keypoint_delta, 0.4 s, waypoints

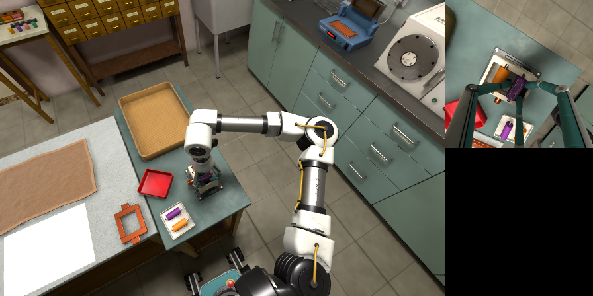R -69 824 333, 1 100 0, 48 0 -88, 34, tips 0 -25 200, 18 12 199, -20 13 199. Camera 896, 0 87 50, 100 0 0

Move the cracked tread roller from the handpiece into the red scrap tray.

R500504500501499496498499505t500502500i499498501m502498501
